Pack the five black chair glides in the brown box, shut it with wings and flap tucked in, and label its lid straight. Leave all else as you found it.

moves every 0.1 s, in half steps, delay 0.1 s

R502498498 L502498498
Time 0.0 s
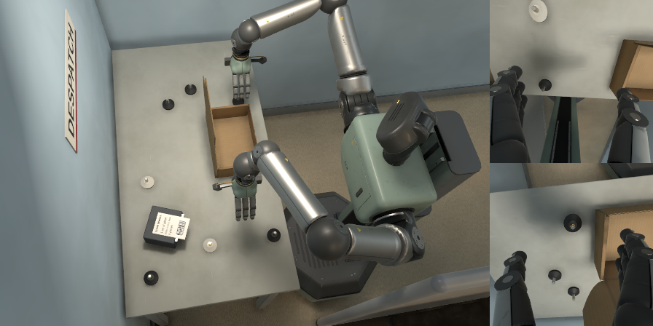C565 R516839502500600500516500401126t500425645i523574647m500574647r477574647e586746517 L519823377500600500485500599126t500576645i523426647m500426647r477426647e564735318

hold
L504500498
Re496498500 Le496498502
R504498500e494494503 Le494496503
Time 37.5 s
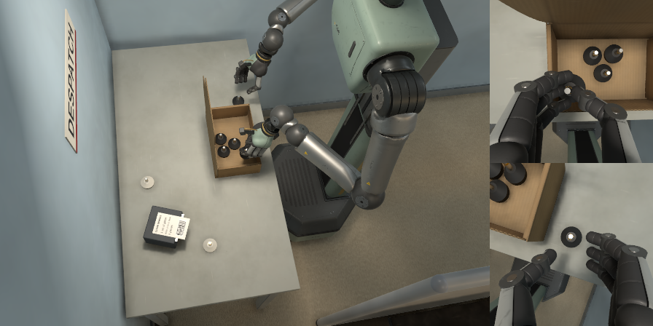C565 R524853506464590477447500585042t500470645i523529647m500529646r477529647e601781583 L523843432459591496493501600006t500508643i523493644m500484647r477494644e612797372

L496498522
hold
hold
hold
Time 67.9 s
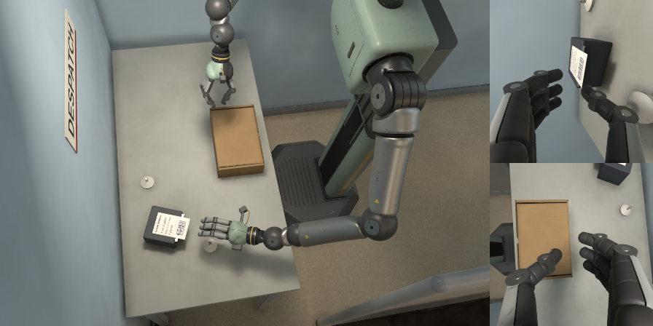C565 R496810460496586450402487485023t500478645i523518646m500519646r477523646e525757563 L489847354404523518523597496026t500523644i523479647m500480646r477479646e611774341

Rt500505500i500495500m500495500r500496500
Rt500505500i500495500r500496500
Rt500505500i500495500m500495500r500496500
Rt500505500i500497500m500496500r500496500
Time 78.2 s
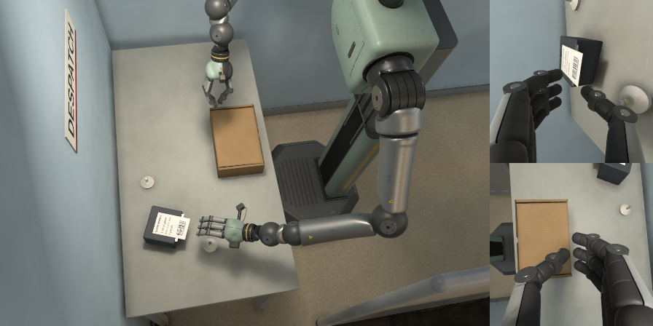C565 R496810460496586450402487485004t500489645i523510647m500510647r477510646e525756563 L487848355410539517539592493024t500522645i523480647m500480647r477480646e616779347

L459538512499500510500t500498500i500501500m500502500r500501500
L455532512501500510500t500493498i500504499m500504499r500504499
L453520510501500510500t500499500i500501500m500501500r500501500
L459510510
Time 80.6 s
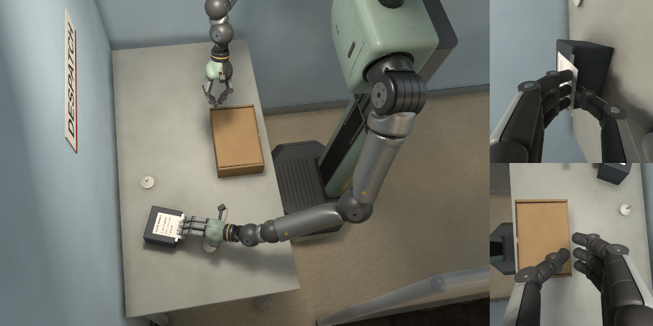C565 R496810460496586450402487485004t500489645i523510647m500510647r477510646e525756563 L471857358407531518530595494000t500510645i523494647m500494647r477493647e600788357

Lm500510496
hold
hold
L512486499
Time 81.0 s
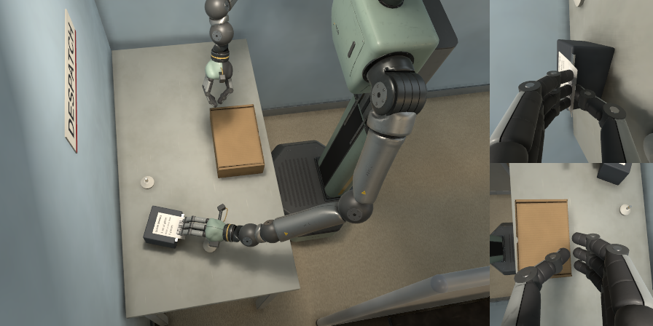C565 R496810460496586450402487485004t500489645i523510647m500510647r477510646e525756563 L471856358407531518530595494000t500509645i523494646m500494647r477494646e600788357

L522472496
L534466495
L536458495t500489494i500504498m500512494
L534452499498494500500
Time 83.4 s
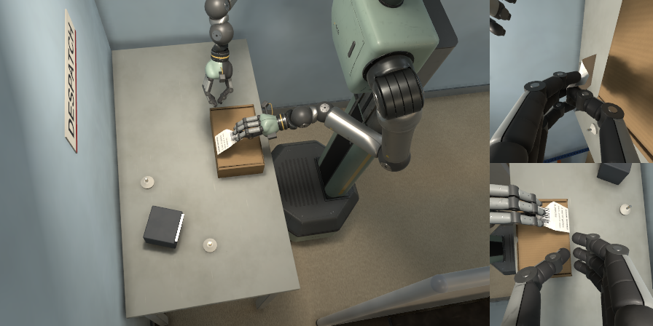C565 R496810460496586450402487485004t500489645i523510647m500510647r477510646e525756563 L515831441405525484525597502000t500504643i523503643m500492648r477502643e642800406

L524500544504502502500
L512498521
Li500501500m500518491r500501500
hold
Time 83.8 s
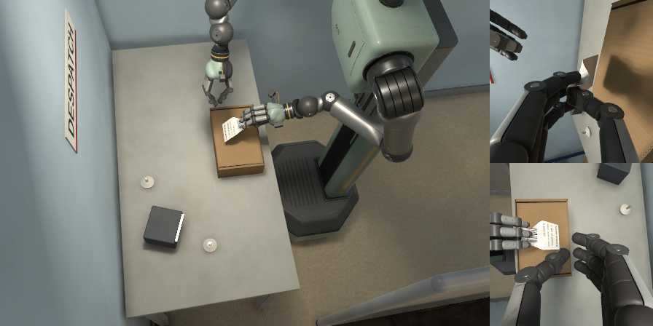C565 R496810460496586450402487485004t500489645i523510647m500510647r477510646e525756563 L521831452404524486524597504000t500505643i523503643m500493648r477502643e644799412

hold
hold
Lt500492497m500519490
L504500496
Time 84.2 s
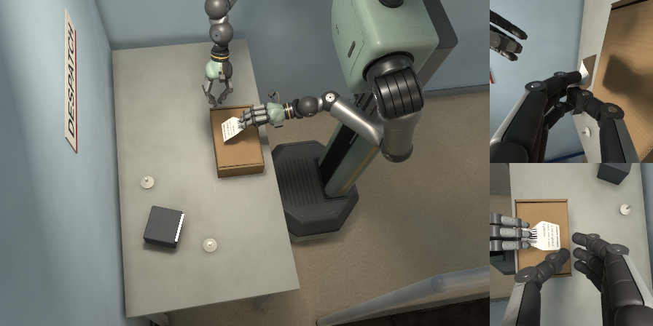C565 R496810460496586450402487485004t500489645i523510647m500510647r477510646e524756563 L520831452404524486524597504000t500505643i523504643m500493648r477503644e644799412

hold
hold
hold
R507516493508498501500e487492487 L500512500
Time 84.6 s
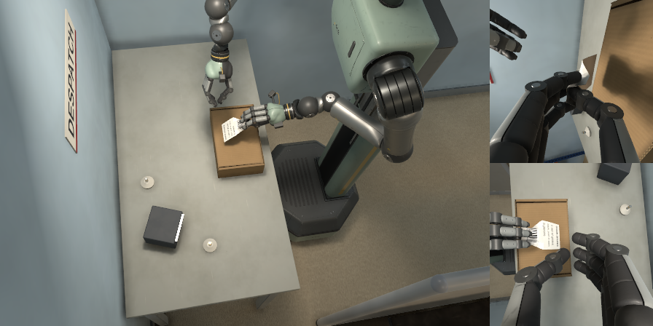C565 R496810460496586450402487485004t500489645i523510647m500510647r477510646e525756563 L521831451404524486524597504000t500505643i523504643m500493648r477503643e644799412

R513536487516494501500e473482468 L500524500500500498500i500501500m500520490r500501500
R516554480524490498500e461476445 L502528500500500496500
R520566476530486497500e455470424 L506526499499500494500
R522576474534486499500e455472406 L512524501501500492500
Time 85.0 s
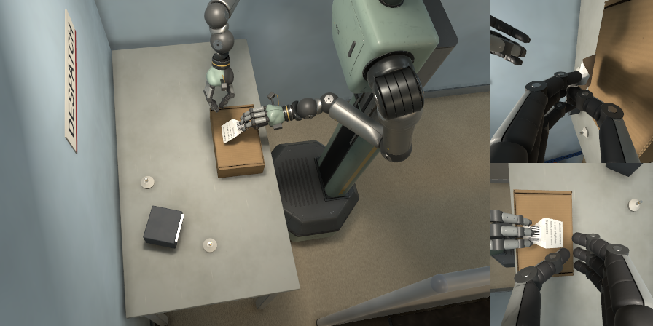C565 R499820458500592461403490477004t500489645i523510647m500510647r477510646e517751552 L521836452405526486526596503000t500505644i523505643m500493648r477504644e643799413

R522578476536486499500e460474393 L516522503503500490500
R524580476536484499500e467476382 L518522502503500488500
R522574478534486499500e481486379 L518520500503500486500t500492497m500521489
R520566480530488499500e496502390 L516520501501500486500
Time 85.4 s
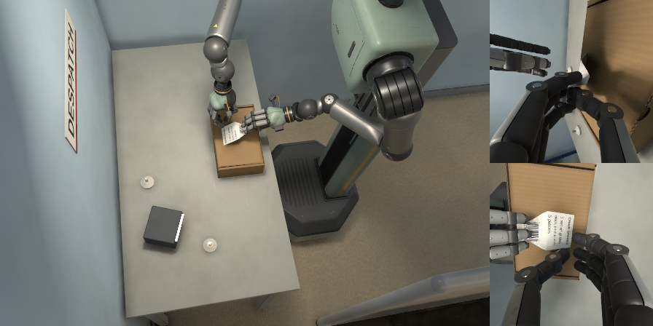C565 R502835453504599483406498466004t500489645i523510647m500510647r477510646e511747534 L523841452407533486533594505000t500505644i523505643m500493648r477504644e644798414

R517556484524490498500e504504407 L512518501501500488500
R515548491514494499500e504500435 L510516503501500490500
R512538495506496501500e505502463 L508514503501500492500
R510534501e506512481 L506508501
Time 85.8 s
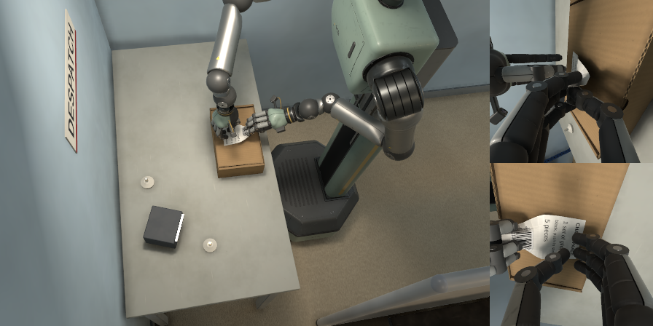C565 R506850450506600502409506460004t500489645i523510647m500510647r477510646e511748513 L526846452410542487542591506000t500505644i523505643m500493648r477504644e645798415

R510530501500500500500e509520493
R506520501
hold
L502500500
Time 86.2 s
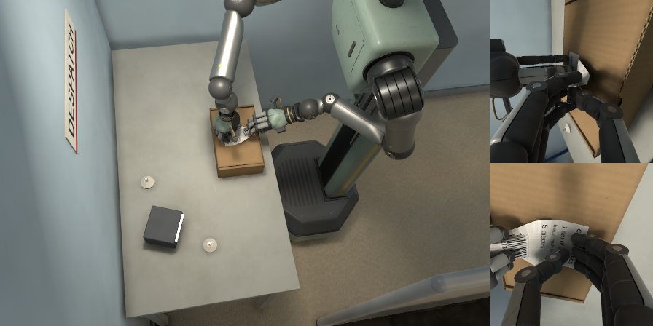C565 R507854450505600503409506459002t500489645i523509646m500509646r477509646e512750512 L526847452411543487543590506000t500505644i523505643m500493648r477504644e645798415

Rr500502501
Ri500502502m500502502
R506506501i500503502r500502502
Rm500503502r500503502 L500498502
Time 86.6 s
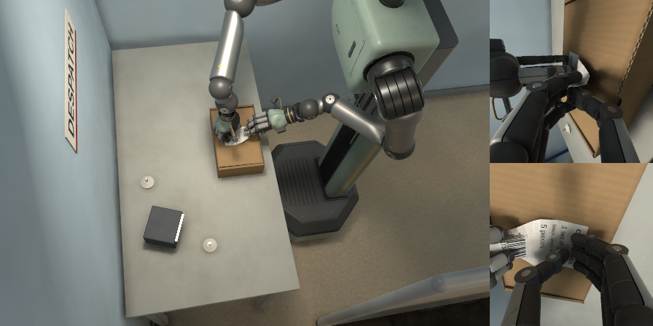C565 R507854450505600502409506459002t500489645i523508646m500509646r477509646e512750512 L526847452411543487543590506000t500505644i523505643m500493648r477504644e645798415

hold
hold
Ri500504502m500503502r500503502
hold
Rm500504502r500504502
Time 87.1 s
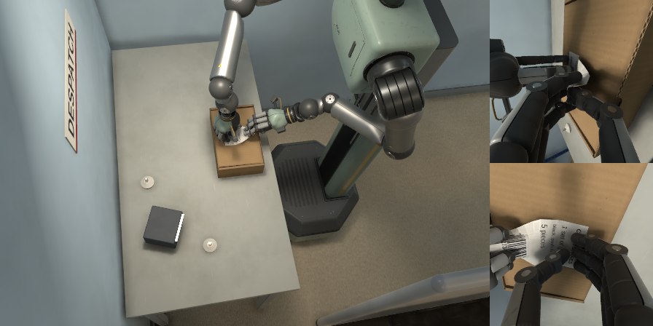C565 R507854450505600503409506459002t500489645i523509646m500509646r477509646e512750512 L526847452411543487543590506000t500505644i523505643m500493648r477504644e645798415

Ri500504502 Lt500496499m500511495
Lt500499500m500501500
Ri500505502m500504502 Lt500501500i500499500m500499500r500499500
Rr500504502
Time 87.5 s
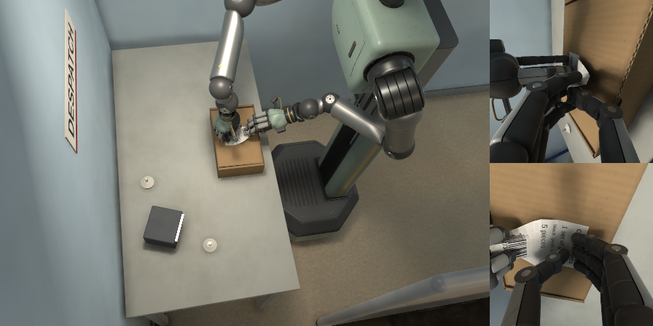C565 R507854450505600503409506459003t500489645i523509646m500509646r477509646e512750512 L526847452411543487543590506000t500505644i523505643m500492649r477504644e645798415

Lt500502500i500498500m500500499r500498500
Rm500505502 Lt500502500i500498500m500499499r500498500
Ri500505502 Lt500506500i500494501m500495499r500494501
Lt500512500i500486502m500493498r500487502
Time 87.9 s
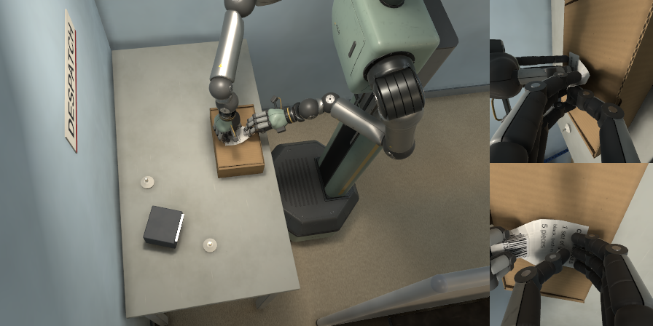C565 R507854450505600503409506459003t500489645i523509646m500509647r477509647e512750512 L526847452411543487543590506000t500506644i523503643m500491648r477503643e645798415

Ri500506502r500505502 Lt500516501i500483503m500493499r500484503
Lt500516500r500487502
Lt500513500i500491501m500498500r500491501
Rm500505502 Li500496501
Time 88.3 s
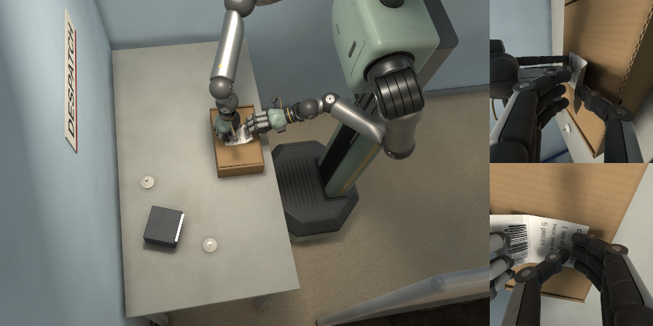C565 R507854450505600503409506459003t500489645i523509646m500510647r477510647e512750512 L526847452411543487543590506017t500519645i523489646m500484647r477489646e645798415

L504500502
L510500501t500501501
L514498503t500498501i500499500
Ri500506502 L516498503t500497501
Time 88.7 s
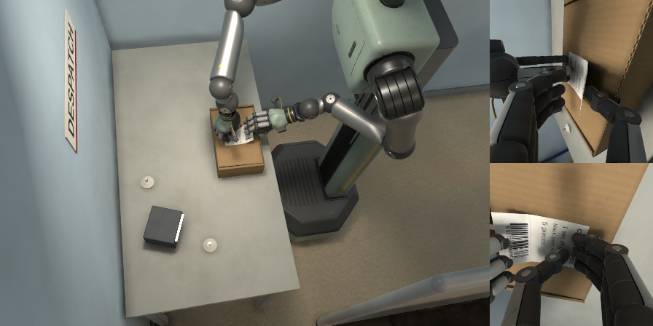C565 R507854450505600503409506459003t500489645i523510647m500510647r477510647e512750512 L527847453411543487543590506025t500527644i523484647m500484647r477484646e646798415

L518498502t500495500e507498491
L524498504t500493499
Rm500506502 L528494496t500493499
Rr500506502 L528492479t500494499
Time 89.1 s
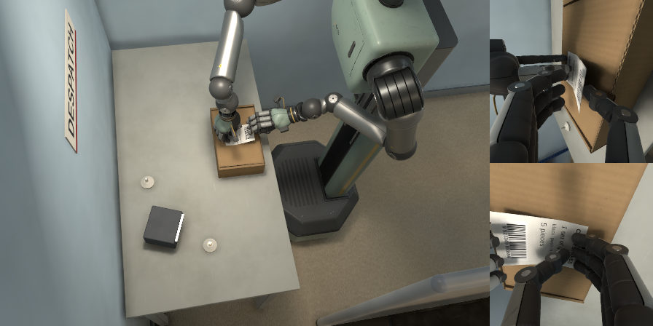C565 R508854450506600503409506459003t500489645i523509646m500509646r477509646e512750512 L531847453411543487543590506022t500523645i523484647m500484647r477484646e648797413

R502500502m500506502 L526490455
R504486502 L524486430t500497500
R520480502 L520480410t500503500i500495500m500496500r500495501
R551486506i500498499m500498499r500498499 L518476404t500507500i500492500m500492500r500492501
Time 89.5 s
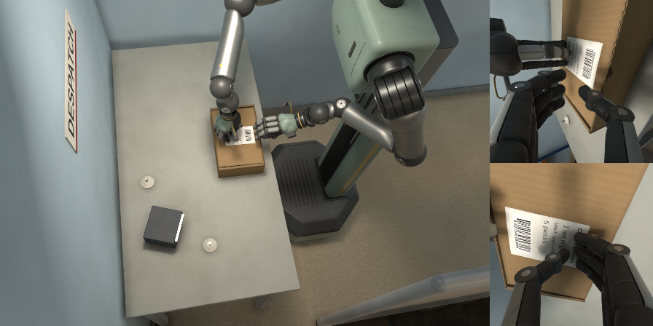C565 R508853450506600503409506459007t500489645i523514648m500514648r477513648e512749513 L536845444411544487543590506017t500519645i523484647m500484647r477484646e653794405

R559504509i500496499m500496499r500496499 L515472402500500500500t500511500i500489500m500489500r500489500
R541522506i500495499 L511468403r500491500
R516524505i500497499m500497499 L505468403e506466405
R504514502 L503468401
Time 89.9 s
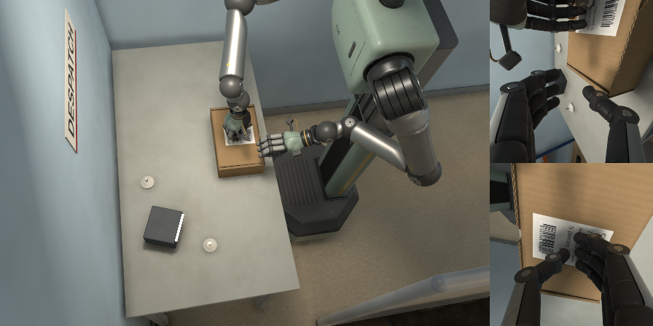C565 R518854451505600503409506459004t500489644i523511647m500511647r477511647e513752515 L539838421411544487544590506036t500528645i523474647m500474647r477474647e658786381

R504502504 L503470401
R508486503 L504472409
R525478506e494488505 L503472423
R551484509 L505478445
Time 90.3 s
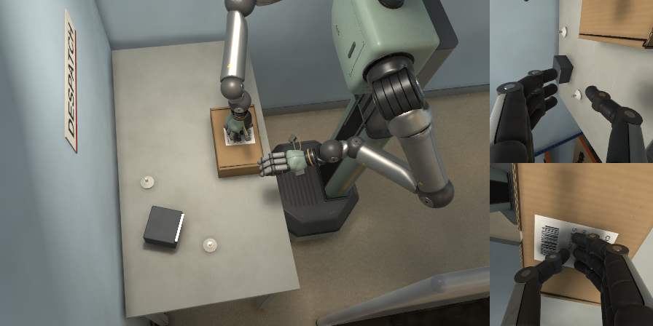C565 R518853451506600503409506459003t500489644i523510646m500510646r477510647e513752516 L539832402411544487544590506039t500529645i523472647m500472647r477472647e658778365

R557504513 L505488469
R539524509 L503494490
R516526505
L500500502
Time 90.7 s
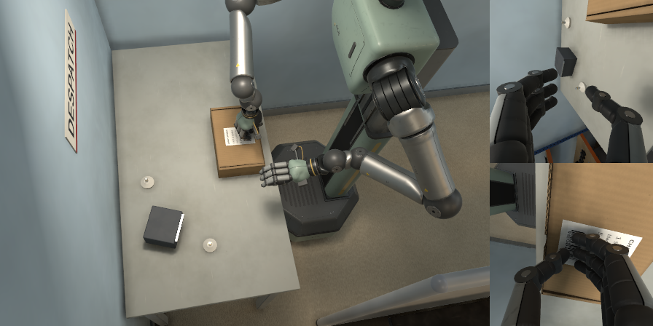C565 R528854453505600503409506459003t500489644i523510646m500510646r477510646e514754517 L540829394411544487544590506039t500529645i523472647m500472647r477472647e658772357

R502498502
R502480502
R496458504496502500500t500496500i500505500m500505500r500505500
R485440507490504501500t500492500i500508500m500508500r500508499
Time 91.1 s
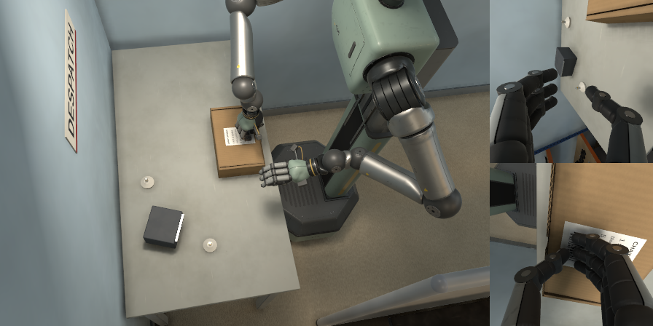C565 R528853453506600503409506459003t500489644i523510646m500510646r477510647e513754517 L539830394411544487544590506039t500529645i523472647m500472647r477472647e658772358

R469432513484506499500t500489500i500510500m500511500r500510499e483460560
R453428516476510500500t500487500i500512500m500512500r500512500
R443430517470512501500t500487500i500512500m500512500r500512500
R439432519470514501500
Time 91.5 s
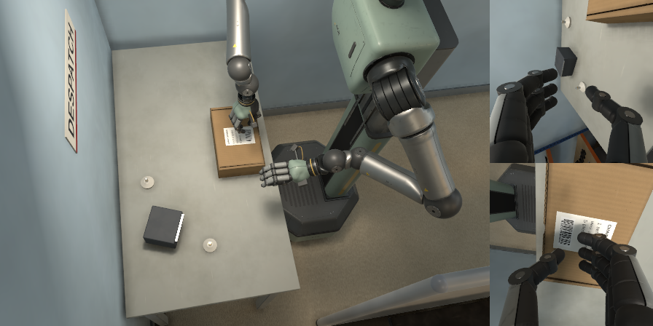C565 R521839454505599491407501463022t500480645i523519646m500519646r477519646e510746530 L540830394411544487543590506039t500529645i523472647m500472647r477472647e658772358

R441430517470514501500r500505500
R441430517468514503500
R443434517468512503500
R445436517470512501500
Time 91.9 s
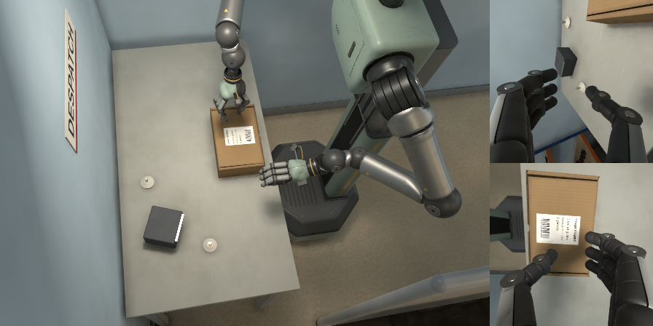C565 R508824458501595468404492474039t500471645i523528646m500527646r477527646e513741552 L539830394411544487543590506039t500529645i523472647m500472647r477472647e658772358

R455446512476510500500e521482556
R467462509482508502500
R480478506490504501500
R494490503496502500500
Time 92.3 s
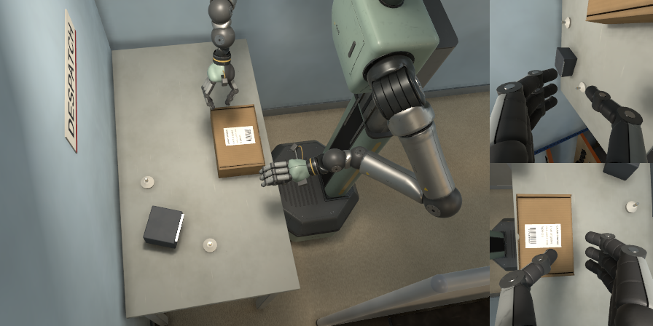C565 R497812460497587451402487483040t500471645i523528646m500528646r477527646e518738565 L540829394411544487543590506039t500529645i523472647m500472647r477472647e658772358

hold
hold
hold
hold
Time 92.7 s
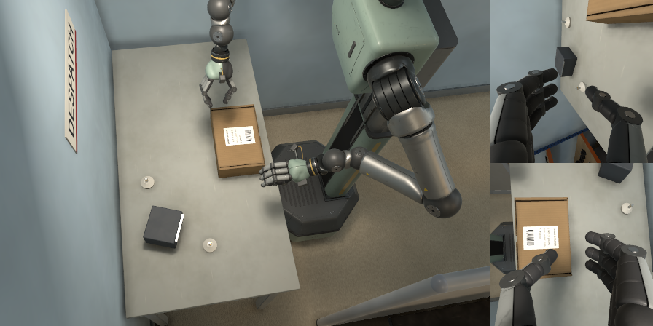C565 R496811460497587450402487484040t500471645i523528646m500528646r477527646e519738566 L540829394411544487544590506039t500529645i523472647m500472647r477472647e658772358

hold
hold
hold
hold
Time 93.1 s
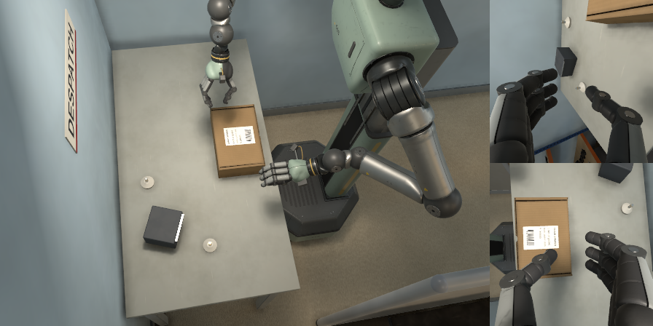C565 R496811460497587450402487484040t500471645i523528646m500528646r477527646e519738566 L540829394411544487544590506039t500529645i523472647m500472647r477472647e658772358

hold
hold
hold
hold
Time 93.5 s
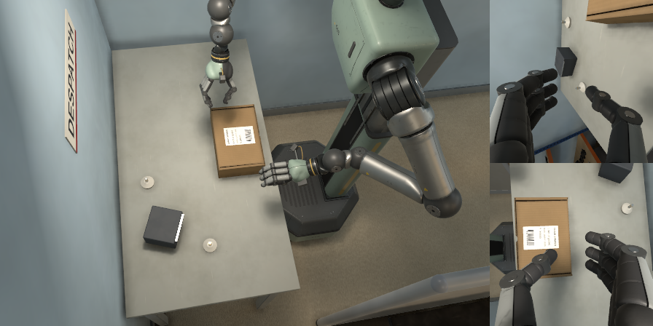C565 R496811460497587450402487484040t500471645i523528646m500528646r477527646e519738566 L540830394411544487544590506039t500529645i523472647m500472647r477472647e658772358

done
